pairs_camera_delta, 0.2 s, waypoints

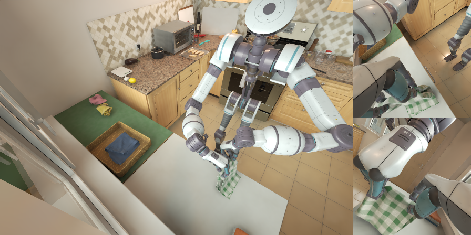R 270 319 925, 32 81 50, 72 13 -68, 1, tips 22 43 154, 31 65 154, 5 64 156. L 342 247 993, 32 80 50, 72 14 -68, 0, tips 20 -40 154, 28 -60 154, 5 -62 155. Base. Camera 1859, -4 -70 -71

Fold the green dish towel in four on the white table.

R: position x=-28 y=+7 z=+39 rotation rx=+1.0 ry=-0.9 rz=+0.8 grip=-1 thumb thumb_x=+3 thumb_y=+31 thumb_z=-12 index index_x=-2 index_y=-17 index_z=-8 middle middle_x=+2 middle_y=-13 middle_z=-7 | L: position x=-29 y=+7 z=+40 rotation rx=+0.9 ry=-1.0 rz=+0.8 grip=-1 thumb thumb_x=+5 thumb_y=-32 thumb_z=-12 index index_x=+0 index_y=+18 index_z=-8 middle middle_x=+1 middle_y=+10 middle_z=-5 | base forward=+0 left=+0 turn_left=+0.0
